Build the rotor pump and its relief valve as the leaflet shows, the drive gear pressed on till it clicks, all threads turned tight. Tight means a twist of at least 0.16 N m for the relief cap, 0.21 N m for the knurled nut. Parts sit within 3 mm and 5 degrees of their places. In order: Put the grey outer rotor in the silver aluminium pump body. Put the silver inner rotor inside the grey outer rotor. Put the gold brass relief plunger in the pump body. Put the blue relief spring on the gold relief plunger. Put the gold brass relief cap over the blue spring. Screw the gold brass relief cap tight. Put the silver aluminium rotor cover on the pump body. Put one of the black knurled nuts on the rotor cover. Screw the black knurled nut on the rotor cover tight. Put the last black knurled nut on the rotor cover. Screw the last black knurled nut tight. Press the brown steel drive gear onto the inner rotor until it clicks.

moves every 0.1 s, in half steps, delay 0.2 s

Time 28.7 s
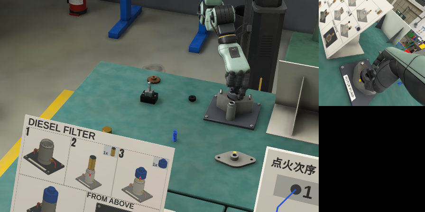C535 R571754641500600498529498404032t519521648i520591650m508554576r486552567e555731749

R501502501
R501504501501500501500
R500506500
R500508500
R500510500
R500508500
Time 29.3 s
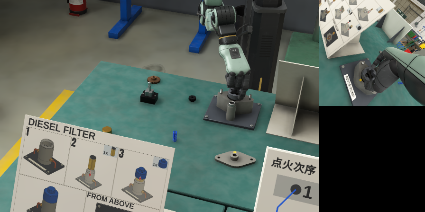C535 R571755641499600499529500404032t519521648i520591650m508554576r486552567e555731749

R500506500
R500504500
hold
hold
Rt500506500i500494500
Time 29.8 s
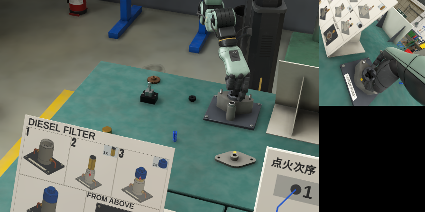C535 R571757641499600499529499404032t519521648i520591650m508554576r486552567e555731749

Rt500499500i500499500
Ri500501500
R500502500
Rt500499500i500502500
Ri500503500
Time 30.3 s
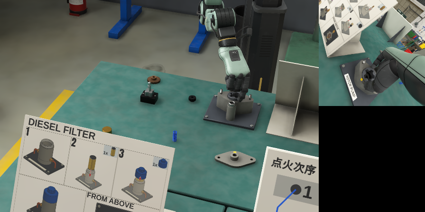C535 R571757641499600499529499404034t519520648i519591650m508554576r486552567e554731750

Rt500495500i500507500m500500501r500500501
Rt500494500i500509500m500499506r500498505
Ri500506500m500498509r500499506
Ri500502500m500498509r500499506
Ri500499500m500500507r501499506
Rm500501505r501498505
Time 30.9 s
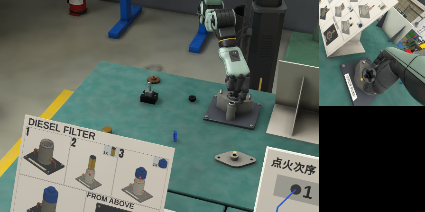C535 R571758641499600499529500404043t519514648i519600650m508552584r486551573e554731750

Rr500498504
Rr500499503
Rm500500501
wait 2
R500486500
R500474500t500502500i500498500
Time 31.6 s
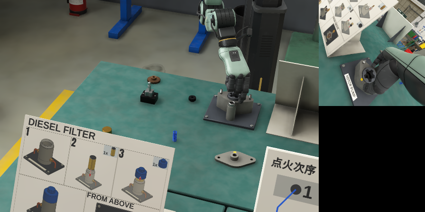C535 R571757641499600499529500404043t519513648i519599650m508553590r487548580e554731750

R501478501t500506500i500494500
R501490501501500499500t500509500i500491500
R501496501t500511500i500489500
R503498500t500511500i500489500
R504498502t501509500i501490500
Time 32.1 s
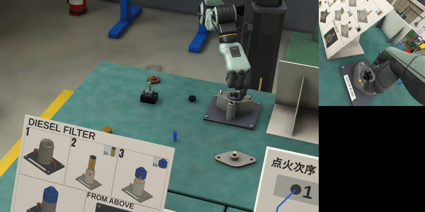C535 R571753642499600500529500404033t519520648i519592650m508553590r487548580e555731748

R503498503501500499500t500507500i500496500
R501500501t500502500i500496500
R500502500t500502500
R500504500r500500499
R500506500t501506499i501494499m500500497r500500497
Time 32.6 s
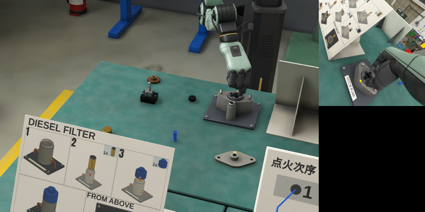C535 R572753642500600500529500404017t519531648i520581650m508553590r487548580e555731747

R500508500t500501500i500500501m499500500r500501500
R500508500t500503500i500497500m500499500r500500501
R500508500t500498501i500503501m500500502
R500510500i500501500
R500512500
